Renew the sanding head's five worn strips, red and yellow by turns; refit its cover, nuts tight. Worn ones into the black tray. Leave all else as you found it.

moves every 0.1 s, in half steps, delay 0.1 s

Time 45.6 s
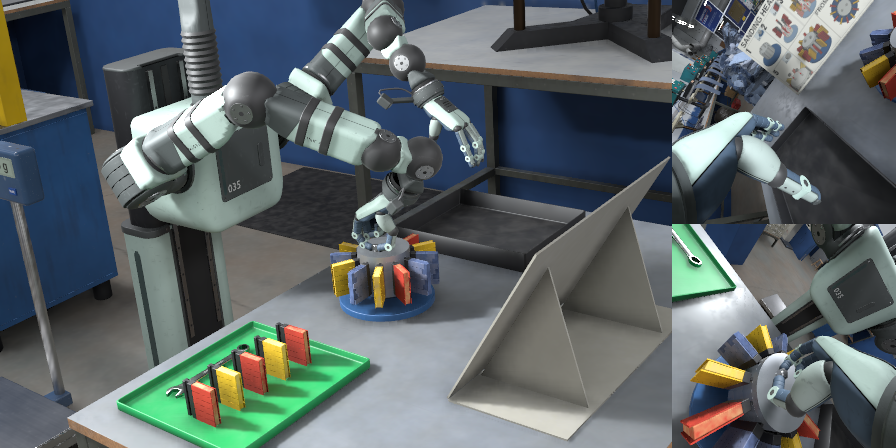C522 R504670641500600500414500552002t514529590i516549592m506538553r492536547e459596638 L545649698500600500423500564081t513510603i518411604m503411605r489410602e519589778

R496500500500454500500t501505498i500496497
R496500500500474500500t501503499i500498499
Rt501502499m500500501r500500501
Ri500498499m500500502
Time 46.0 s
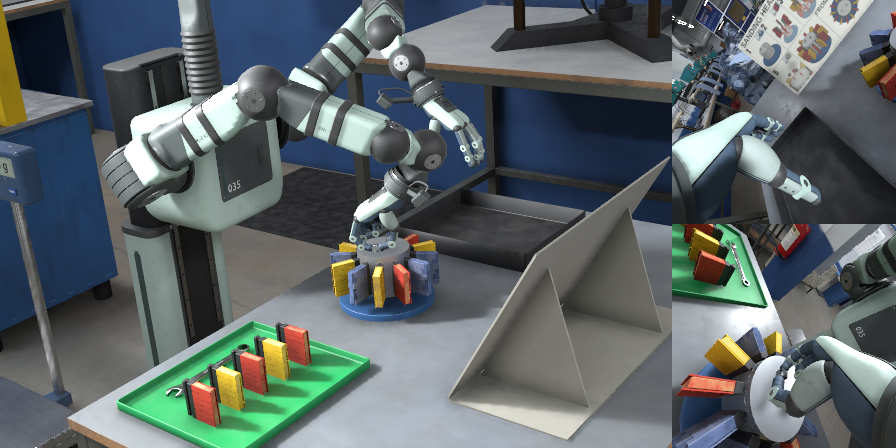C522 R504670641500600500402500518003t515528590i515549591m506538553r492536547e463596646 L545649698500600500423500564081t513510603i518411604m503411605r489410602e519589778

R494498499499500498500r500499502
Rm500500502
R497500499t500504499
R497500499t500505498
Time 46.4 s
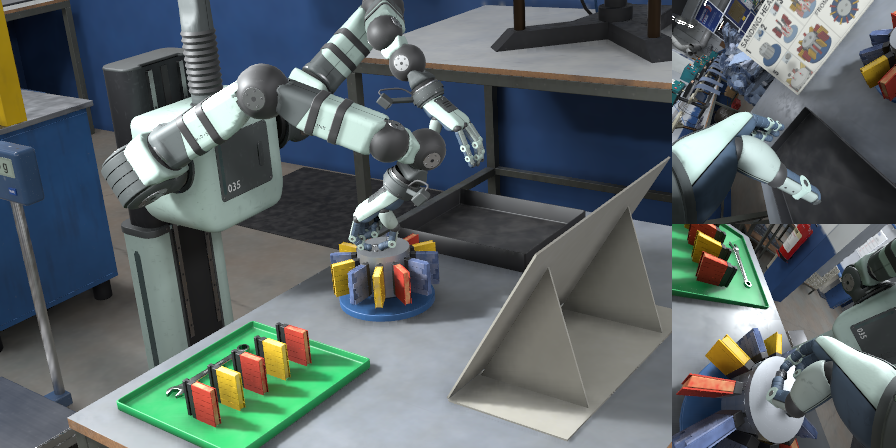C522 R504670641500600500401500517004t515527590i515549591m506538555r492535549e463595647 L545649698500600500423500564081t513510603i518411604m503411605r489410602e519589778

Rt500504499
Rt500501500i500499500
R496498500500504500500t500499500i500501500
R496498500500520500500
R497500499500542500500t500499500
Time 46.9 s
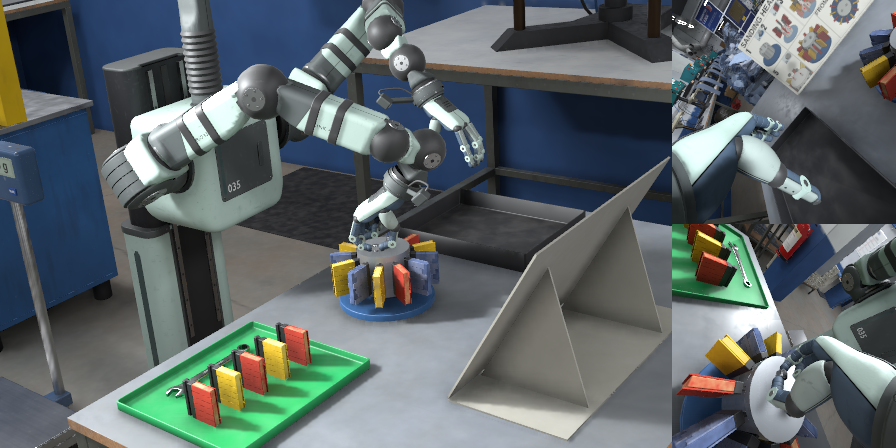C522 R504670641500600500402500518004t515527591i515550592m506538556r492535549e463595647 L545649698500600500423500564081t513510603i518411604m503411605r489410602e519589778

R499500498502570499500t501499500i500501500
R499500498502594499500t500497500i499503500
R498498497502606499500t500494501i499506500m500500501r500500501
R499498498502608499500t499496500i499506500m500499504r500499504
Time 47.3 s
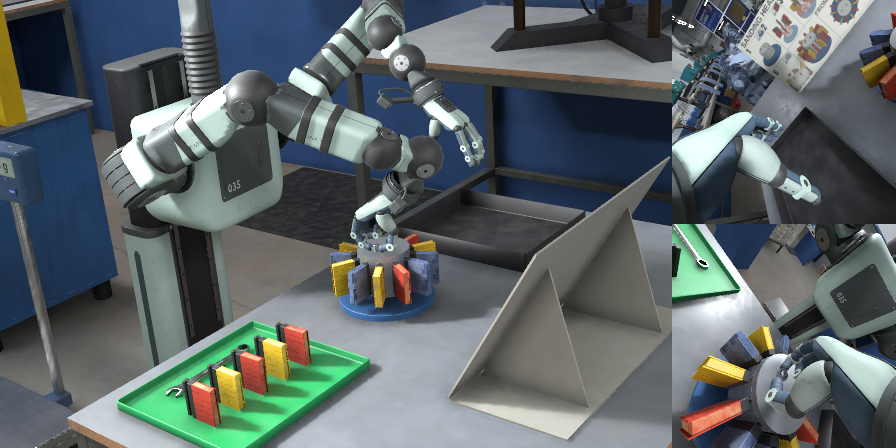C522 R504670641500600500422500562007t515525591i515552591m506538556r492535549e458595635 L545649698500600500423500564081t513510603i518411604m503411605r489410602e519589778

R499498498502608499500t500499500i500503500m500499504r500499504
R497498499502608499500i500501500m500499504r500499504
R497498499502608499500m500500503r500500503
R497498499502608499500
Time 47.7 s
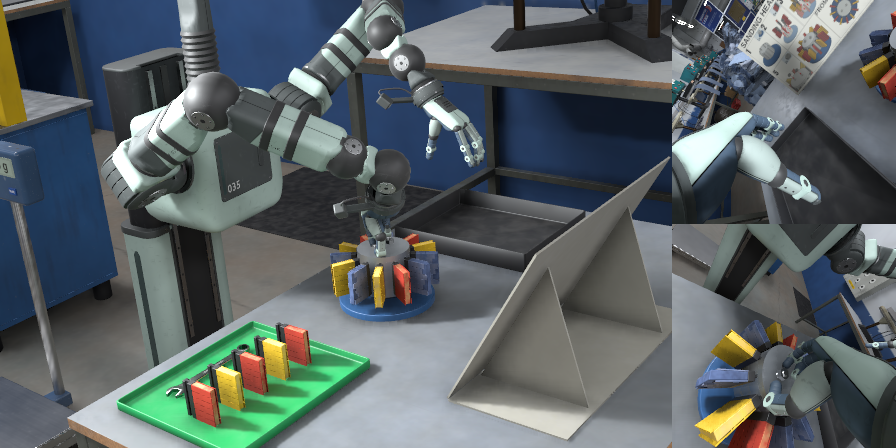C522 R504670640500600500492500600012t515522591i514557591m506536560r492534553e443591621 L545649698500600500423500564081t513510603i518411604m503411605r489410602e519589779

R498498497502608499500
R498498497502608499500e435480480
R496498498502608499500
R497498499500608500500
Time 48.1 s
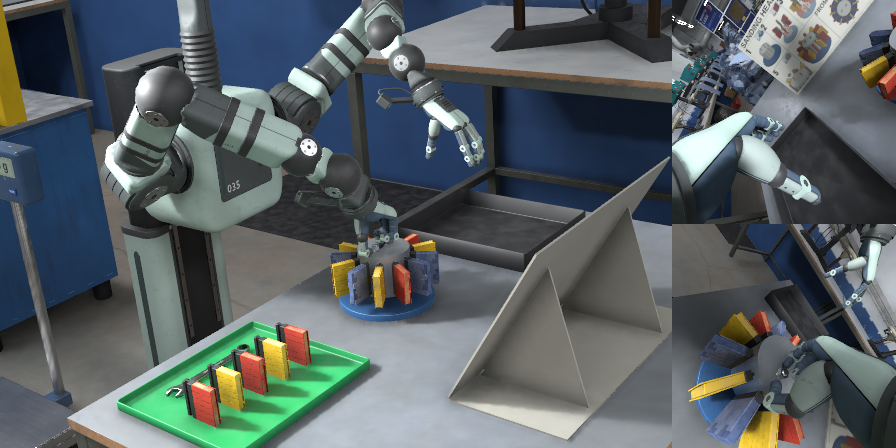C522 R504670640500600500567500575012t515522591i514557591m506537562r492534555e428586614 L545649698500600500423500564081t513510603i518411604m503411605r489410602e519589778

R497498499500608500500
R498500501499608498500
R498498501501608497500e542460577
R499498503502606499500
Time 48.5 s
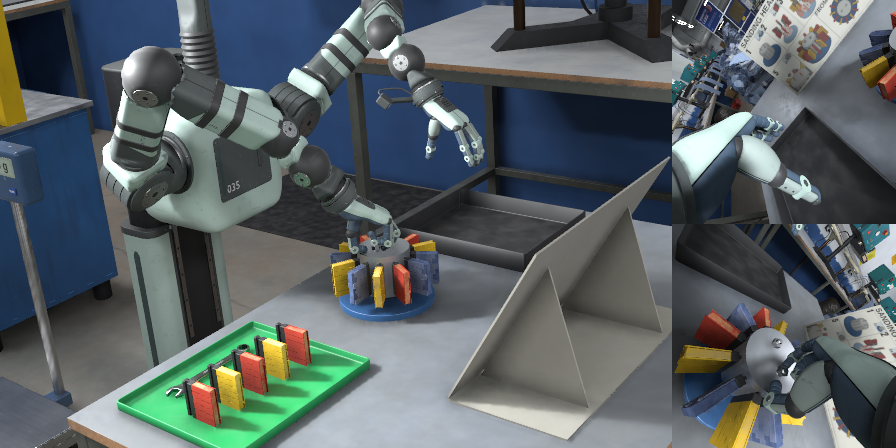C522 R503670640499600500600501504012t515522591i514557591m506537562r492534555e425578622 L544649698500600501423500564081t513510603i518411604m503411605r489410602e519589778

R499498503502606499500
R499500503500608500500
R499500503500610500500
R499500503500610500500
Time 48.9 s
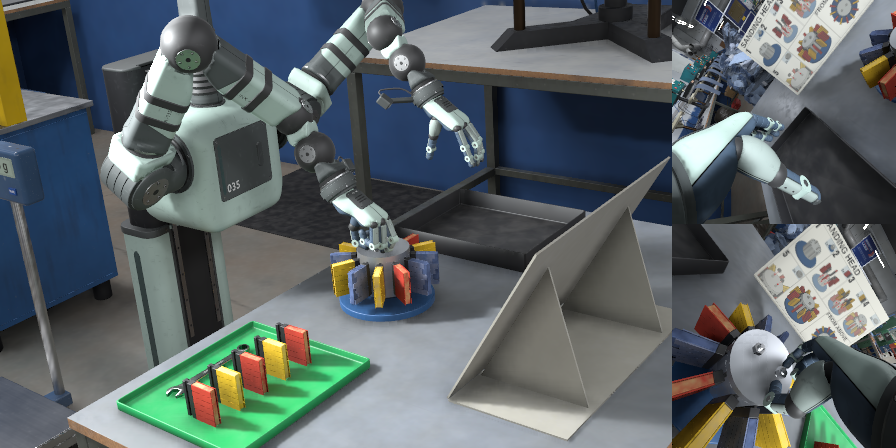C522 R503670640500600500573500432012t515522591i514557591m506537562r492534555e439572644 L545649698500600500423500564081t513510603i518411604m503411605r489410602e519589778

R497500502502590499500
R497500502502560499500
R497500502500530500500
R496500500500512500500
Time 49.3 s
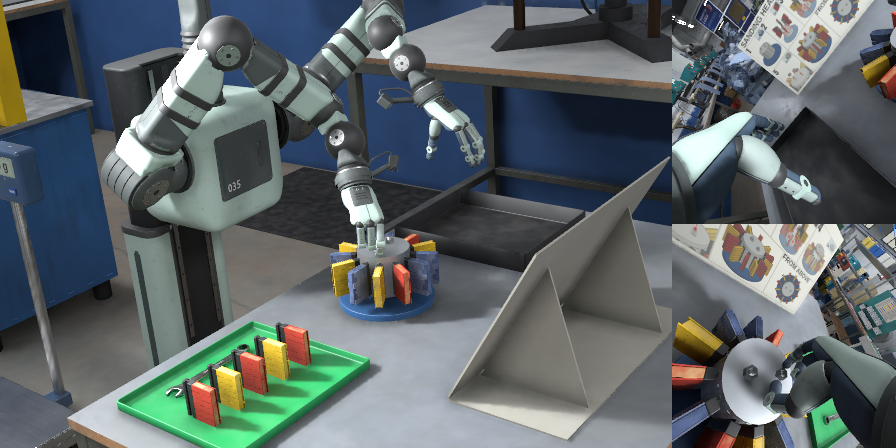C522 R504670640501600500517500401012t515522591i514557591m506537562r492534555e449577657 L545649698500600500423500564081t513510603i518411604m503411605r489410602e519589778

R497498499500502500500
hold
hold
R497500499500490500500t500504500i500496500
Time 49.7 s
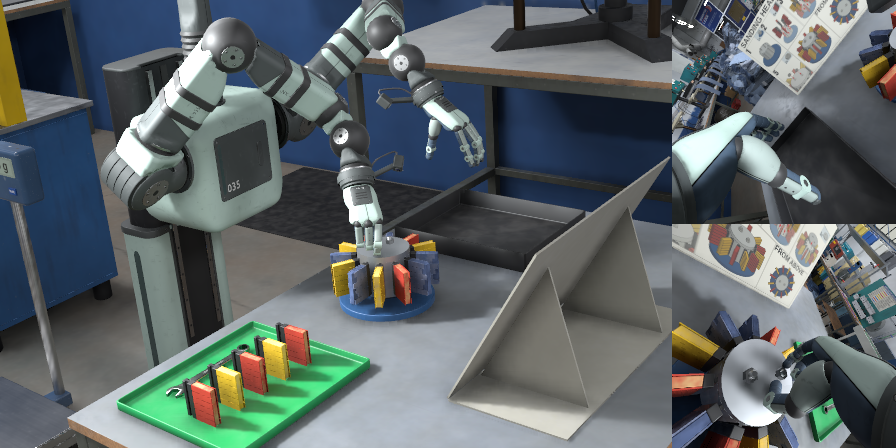C522 R504670640500600500512500401012t515522591i514557591m506537562r492534555e450577658 L545649698500600500423500564081t513510603i518411604m503411605r489410602e519589778

R497500499500478500500t500505500i500495500
R497500499500474500500i501495500
R497498499500474500500i501495500
R497498499500478500500i501495500
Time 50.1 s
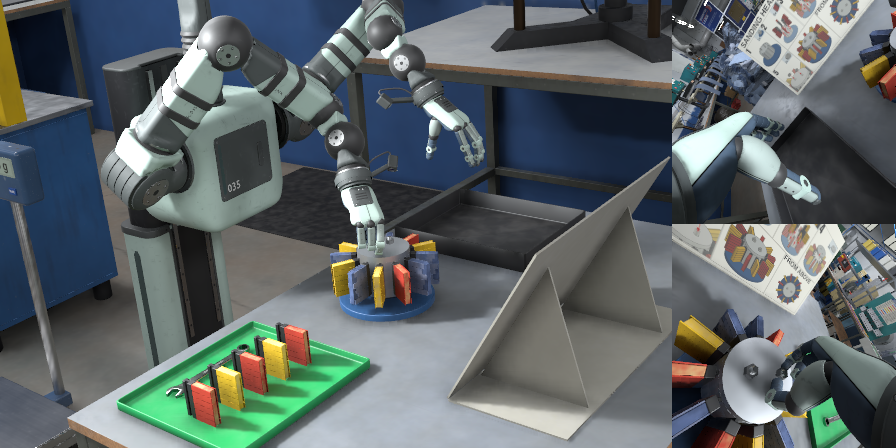C522 R504670640500600500524500403006t515526591i515552591m506537562r492534555e449576657 L545649698500600500423500564081t513510603i518411604m503411605r489410602e519589778

R497498499500482500500t500502500i500499500
R497500499500472500500t500498499i500499499e487494475
R497500499500454500500t500500498i500497498
R497500499500430500500t500503497i501494497m500500498r500500498
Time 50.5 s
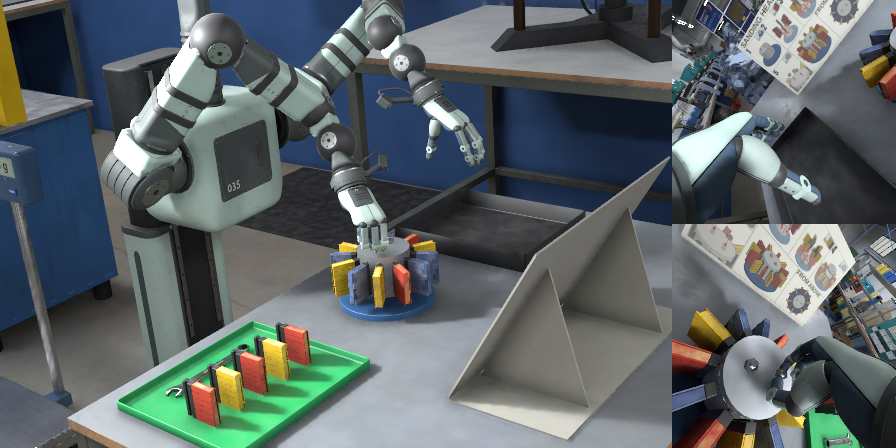C522 R504670640500600500541500409004t515527591i515551592m506537562r492534555e446574653 L545649698500600500423500564081t513510603i518411604m503411605r489410602e519589778

R497498499500410500500t500505498i501494497m500500497
R497498499499400498500t500503499i501495498r500500498
R497498499499398498500m500500497r500500498
R497498499500398500500t500503499i501494497r500500498
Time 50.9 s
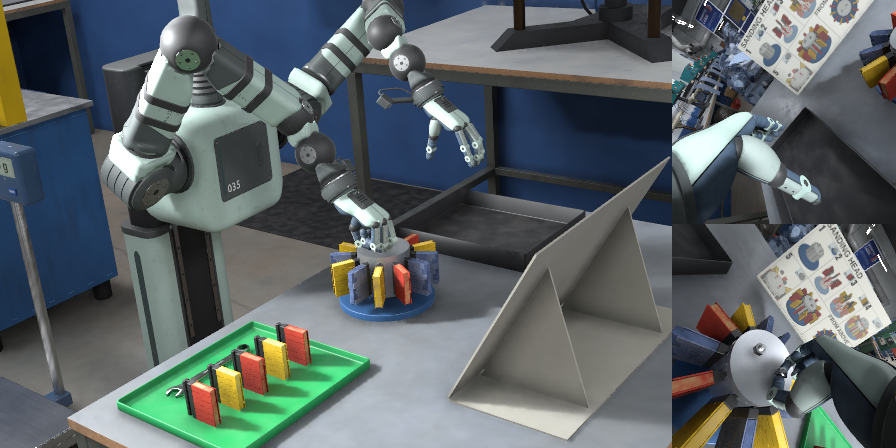C522 R504670640500600500586500450003t515528589i515550591m506537559r492534553e435572638 L545649698500600500423500564081t513510603i518411604m503411605r489410602e519589778

R497498499500396500500m500500497r500500498
R497498499500396500500r500500498e467548422
R496498500500396500500m500500497r500500498
R496498500500396500500r500500498
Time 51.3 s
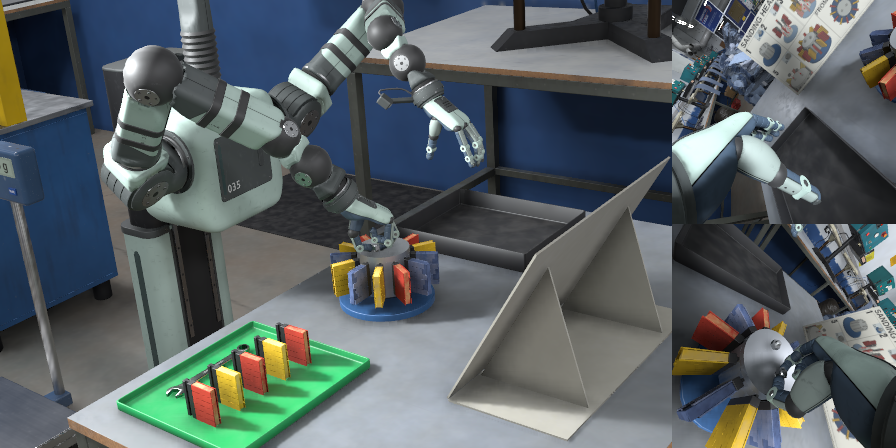C522 R504670640500600500597500523003t515528589i515550591m506537556r492534551e424580618 L545649698500600500423500564081t513510603i518411604m503411605r489410602e519589779

R496498500498396501500m500500498r500501498
R496500500498396501500m500501498r500501498
R496500500500396500500
R496498500500396500500r500501499
